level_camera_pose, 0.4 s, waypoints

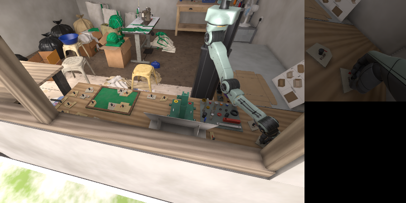R 730 854 467, -1 100 0, 100 1 2, 19, tips 20 37 148, 30 76 150, 8 75 149, -13 48 79. Base. Camera 886, -2 70 71, 100 2 0
R683714367499600500600501502019t500500500i500500500m500500500r500500500 B500500500

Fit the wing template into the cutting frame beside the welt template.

R683714367499600500600501502018t499500500i500497500m500498500
